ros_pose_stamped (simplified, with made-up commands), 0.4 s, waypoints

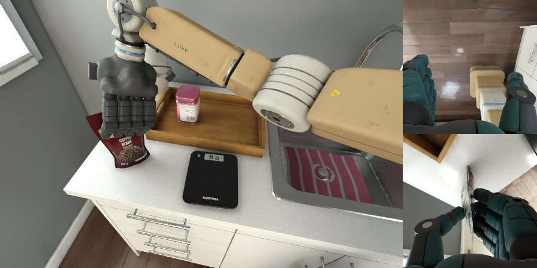R 644 -511 157, 24 25 -94, -66 75 4, 14, tips 0 -23 179, 43 18 183, 14 18 183, -14 18 183, -43 18 183. L 653 241 120, 0 0 -100, 0 -100 0, 156, tips 0 97 180, 43 -93 183, 14 -93 183, -14 -93 183, -43 -93 183. Camera 382 -181 510, 11 -69 -71, -98 -18 3
right_pose: {position: {x: 0.6445, y: -0.5114, z: 0.1573}, orientation: {x: -0.342, y: 0.923, z: 0.079, w: 0.156}}
right_gripper: {position: 0.0142}
right_thumb: {thumb_x: 0.0000, thumb_y: -0.0225, thumb_z: 0.1789}
right_index: {index_x: 0.0427, index_y: 0.0175, index_z: 0.1828}
right_middle: {middle_x: 0.0142, middle_y: 0.0175, middle_z: 0.1828}
right_ring: {ring_x: -0.0142, ring_y: 0.0175, ring_z: 0.1828}
right_little: {little_x: -0.0427, little_y: 0.0175, little_z: 0.1828}
left_pose: {position: {x: 0.6526, y: 0.2414, z: 0.1196}, orientation: {x: -1.000, y: 0.000, z: 0.001, w: 0.001}}
left_gripper: {position: 0.1564}
left_thumb: {thumb_x: 0.0000, thumb_y: 0.0966, thumb_z: 0.1802}
left_index: {index_x: 0.0427, index_y: -0.0934, index_z: 0.1834}
left_middle: {middle_x: 0.0142, middle_y: -0.0934, middle_z: 0.1834}
left_ring: {ring_x: -0.0142, ring_y: -0.0934, ring_z: 0.1834}
left_little: {little_x: -0.0427, little_y: -0.0934, little_z: 0.1834}

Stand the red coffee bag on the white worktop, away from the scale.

right_pose: {position: {x: 0.6447, y: -0.5110, z: 0.1523}, orientation: {x: -0.339, y: 0.925, z: 0.081, w: 0.154}}
right_gripper: {position: 0.0264}
right_thumb: {thumb_x: 0.0000, thumb_y: -0.0304, thumb_z: 0.1791}
right_index: {index_x: 0.0427, index_y: 0.0264, index_z: 0.1830}
right_middle: {middle_x: 0.0142, middle_y: 0.0264, middle_z: 0.1830}
right_ring: {ring_x: -0.0142, ring_y: 0.0264, ring_z: 0.1830}
right_little: {little_x: -0.0427, little_y: 0.0264, little_z: 0.1830}
left_pose: {position: {x: 0.6537, y: 0.2410, z: 0.1192}, orientation: {x: -1.000, y: 0.000, z: 0.001, w: 0.001}}
